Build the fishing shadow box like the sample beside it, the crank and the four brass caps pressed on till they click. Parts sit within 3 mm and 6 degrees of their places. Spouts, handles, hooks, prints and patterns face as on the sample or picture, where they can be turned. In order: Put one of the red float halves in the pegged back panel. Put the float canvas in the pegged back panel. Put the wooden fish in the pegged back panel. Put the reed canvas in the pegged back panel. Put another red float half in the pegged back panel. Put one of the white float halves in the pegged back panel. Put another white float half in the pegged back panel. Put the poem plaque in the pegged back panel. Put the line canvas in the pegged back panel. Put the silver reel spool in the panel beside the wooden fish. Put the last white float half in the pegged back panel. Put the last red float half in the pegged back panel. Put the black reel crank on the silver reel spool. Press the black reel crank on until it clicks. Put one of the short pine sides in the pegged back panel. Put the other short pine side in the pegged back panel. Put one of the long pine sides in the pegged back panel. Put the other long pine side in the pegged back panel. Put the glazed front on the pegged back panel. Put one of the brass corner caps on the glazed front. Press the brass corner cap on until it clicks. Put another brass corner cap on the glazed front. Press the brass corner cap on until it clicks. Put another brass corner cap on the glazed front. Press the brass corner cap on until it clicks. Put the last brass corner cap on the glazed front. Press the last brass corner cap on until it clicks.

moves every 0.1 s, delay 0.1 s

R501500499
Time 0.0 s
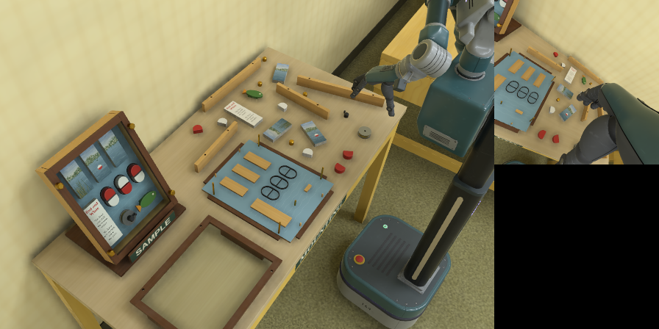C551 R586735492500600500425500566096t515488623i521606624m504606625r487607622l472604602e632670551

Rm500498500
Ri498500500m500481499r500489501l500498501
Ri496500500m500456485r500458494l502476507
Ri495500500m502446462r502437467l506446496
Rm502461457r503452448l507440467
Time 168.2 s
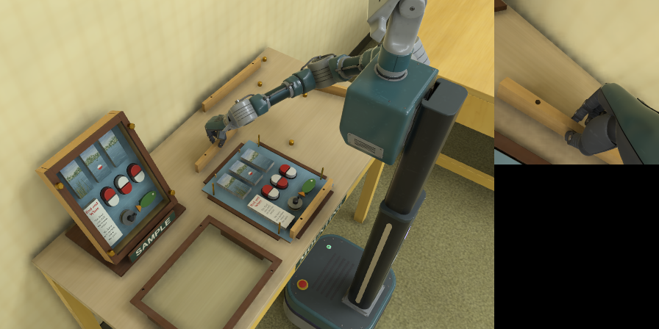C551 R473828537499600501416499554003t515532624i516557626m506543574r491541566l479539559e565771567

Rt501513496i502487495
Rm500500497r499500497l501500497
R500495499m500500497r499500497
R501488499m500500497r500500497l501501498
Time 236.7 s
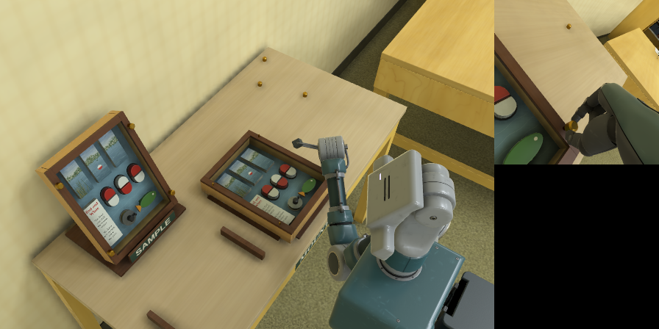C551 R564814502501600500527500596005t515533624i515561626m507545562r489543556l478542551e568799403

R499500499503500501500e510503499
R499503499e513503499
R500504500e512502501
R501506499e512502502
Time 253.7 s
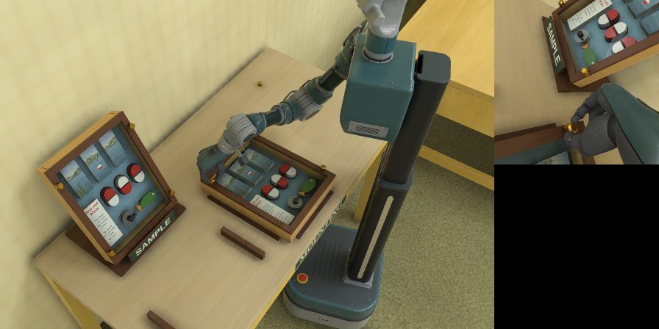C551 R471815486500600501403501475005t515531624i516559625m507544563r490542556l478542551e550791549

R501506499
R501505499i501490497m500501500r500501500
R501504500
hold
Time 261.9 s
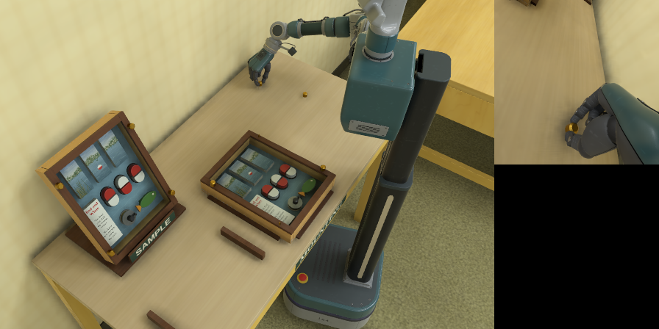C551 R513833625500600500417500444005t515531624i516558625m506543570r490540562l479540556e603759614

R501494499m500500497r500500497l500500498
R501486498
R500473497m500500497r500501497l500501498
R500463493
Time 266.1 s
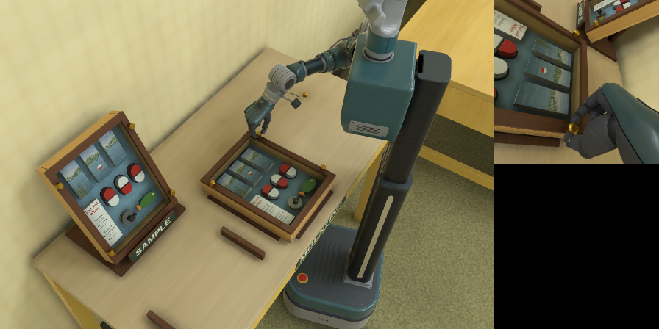C551 R510817539502600503417503444008t516529624i516560626m506545562r490542556l478542551e593778601

R501499499t500498500i499503500
Rt500495500i499507500m500499504r500499504l500499503
R501498498t500497500
R501494498t500499500m500499507r500497504l501498506
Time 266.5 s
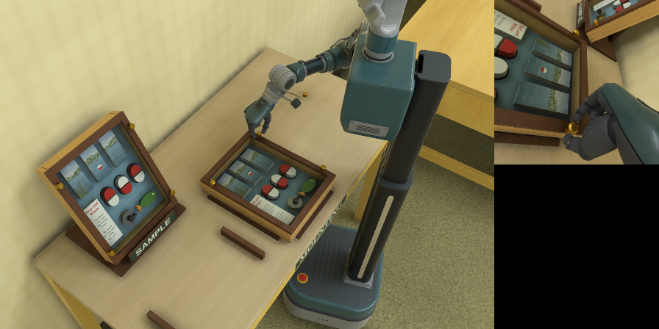C551 R510817539502600503417503444015t516525624i515566626m507544566r490541559l478541553e593778601

R501489499m500500505r500499505
R506488504499500501500t499501500l500500503
R511491510498500501500m500500502r500501503l500500502
R514495511m500500502
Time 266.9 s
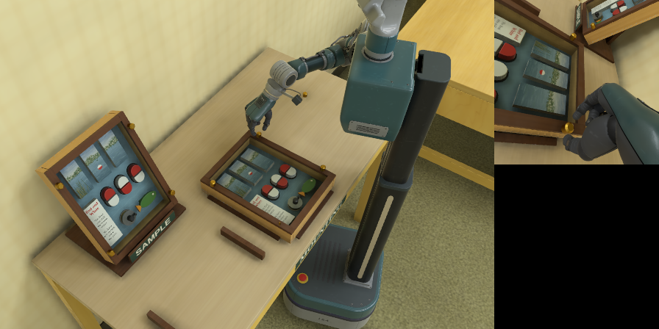C551 R512813541501600502417501444015t515526624i515568626m507543571r490540564l478540558e596775604

R511498510498500500500m500500502r500500502
R506502504m500500502l500500501
R502505501m500500502
R500507498
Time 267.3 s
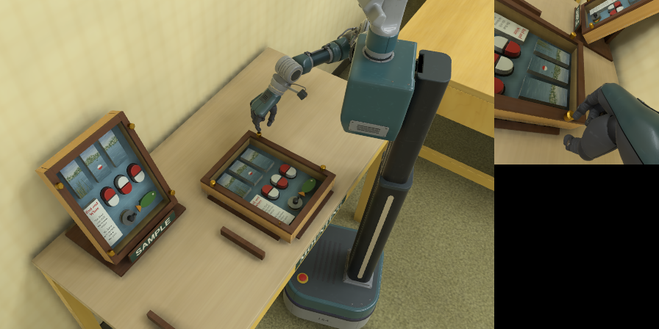C551 R515814544501600500417500444015t515526624i515568626m507543573r491540566l478539559e599772607

R501509499
R502513500i500502500
R502516501e506504496
hold
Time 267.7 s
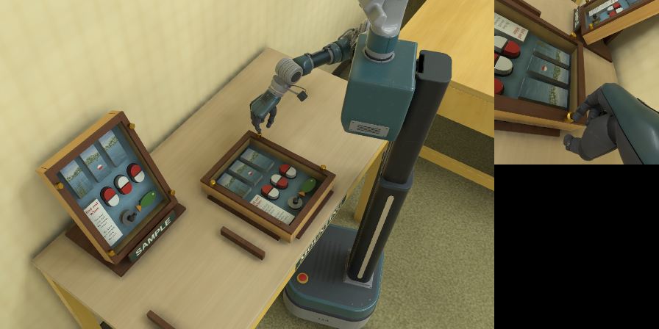C551 R514815543498600499417498444013t515526624i515564624m507543574r490540566l478539560e600772606

Ri499506502
Ri499507502
Ri499508502
R503514501i499509503
R504506503501500498500t500496500i499514502
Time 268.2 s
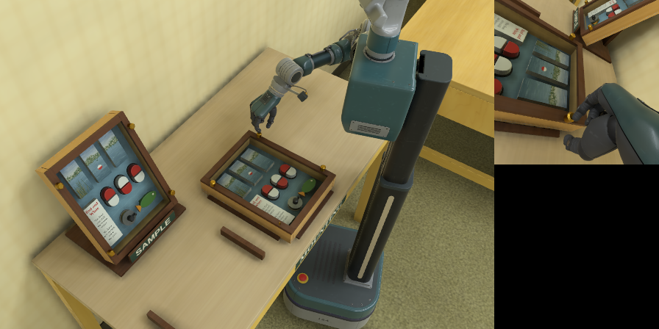C551 R514815543498600498417497444013t515526624i515564624m507543574r490540566l478539560e601772606

R505490506501500499500i499515503
R510482516500503500500i499514502
R517482529500506501500i500503500
R527490540501509500500i500495499
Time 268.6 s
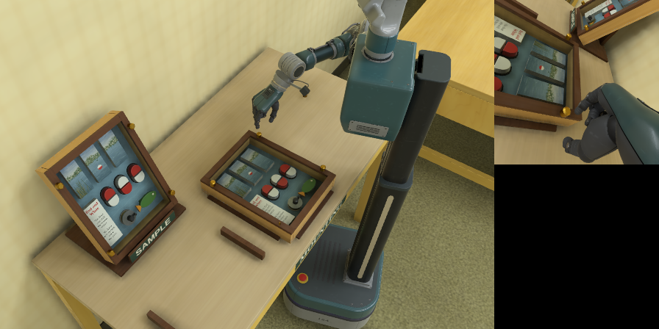C551 R518810550497600498415497447024t515522624i514579626m507543574r490540566l478539560e607763611

R531496544501511499500i500493499
R530498543501512499500i500495499
R524500538501512500500e500405523
R519500530501510500500e477402519
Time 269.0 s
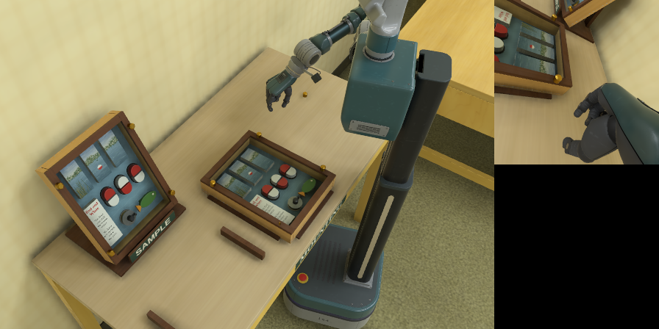C551 R530809568497600499408497462021t515522624i515572625m507543574r490540566l478539560e616732621

R518500526500509500500e472415509
R521500530499510499500e485432500
R525499538500513499500e503450493
R530500543500515499500e517462490
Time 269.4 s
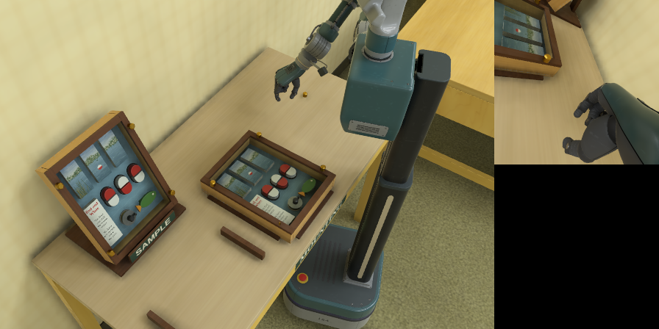C551 R538809580498600499403498474021t515522624i515572625m507543574r490540566l478539560e609703623

R531501546500516499500e526474488
R532505547500515499500e532485488
R531513547500515499500e534501489
R529522543500514499500e529513493
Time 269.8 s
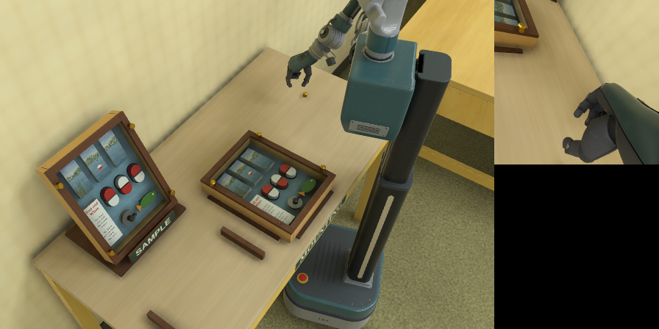C551 R551810599499600500400499495021t515522624i515572625m507543574r490540566l478539560e621697618

R522533532500512499500e518526499
R515538520501509499500e506531504
R507535509e495528507
R502526503501502500500e492522506
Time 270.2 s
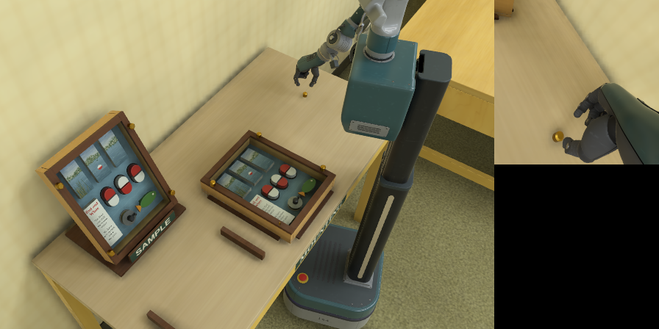C551 R558824609500600500400500508021t515522624i515572625m507543574r490540566l478539560e625707618

R500514499500501500500
hold
hold
hold
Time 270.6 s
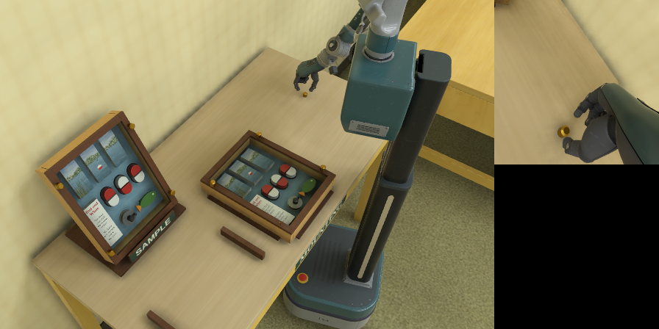C551 R558828610500600500400500509021t515522624i515572625m507543574r490540566l478539560e624710619

hold
hold
hold
R498500499
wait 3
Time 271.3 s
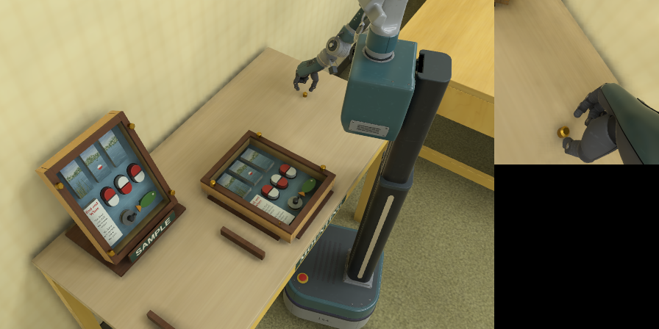C551 R557828610500600500400500509021t515522624i515572625m507543574r490540566l478539560e623710619

R502503497t500504500i500497500
R503506496501500499500t500505500i500496500
R503509497t500505500i500496500
R501509498t500505500i500496500
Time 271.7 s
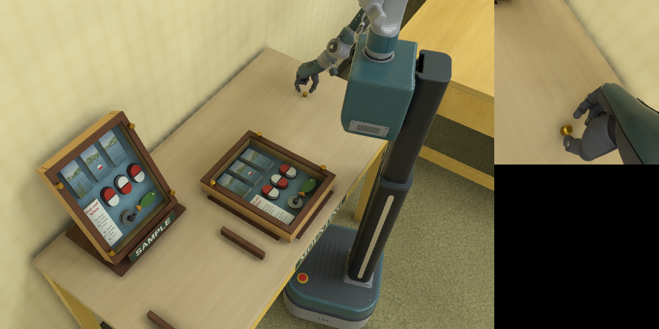C551 R558830609500600500400500509015t515526624i515569625m507543574r490540566l478539560e623712620

R500508499t500504500i500496500
R499506498t500504500i500496500
R499503498t500504500i500496500
R500501499500500500500t500504500i500496500
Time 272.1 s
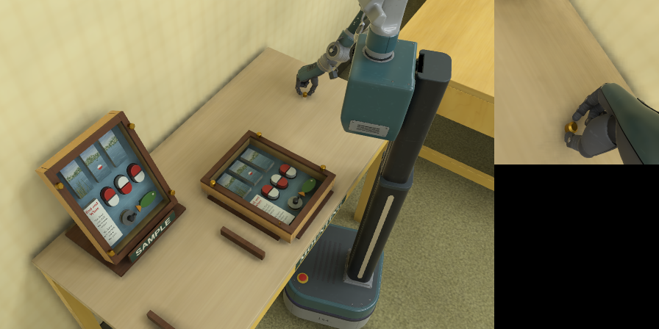C551 R559833609500600500400500509007t515531625i515564625m507543574r490540566l478539560e621714621

R500500499t500505500i500495500
Rt500501500i500499500
Rt501505498i501495498r500500499l500500499
Rt501509497i502491497m500500497r500500497l500500497
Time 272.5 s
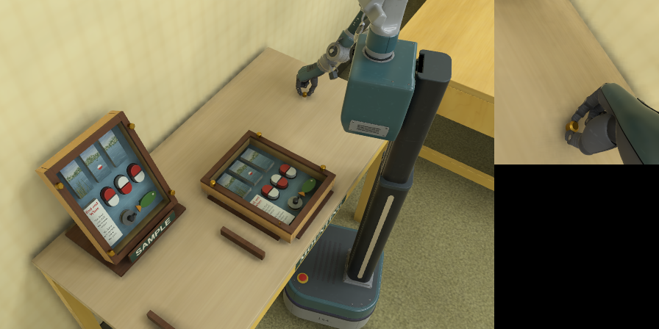C551 R559833609500600500400500509005t515533625i515562625m507543574r491540566l478539559e621714621

Rt501511496i502489496l501500497
R499495499i501490497m500500497r500500497
R499486499t501511497m500500497r500500497l501501498
R498473497m500500497l500500498
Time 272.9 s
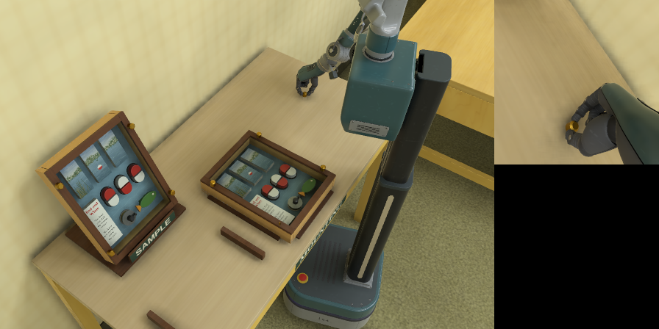C551 R559831609501600500400500509004t515534624i515562625m507543570r491540562l479540556e622712620

R496462494500499500500m500500497r500500497l500500498
R490456488500497500500m500500497l500500498
R481453479500496500500i502489497m500500497r499500497l500501498
R471460468500495500500
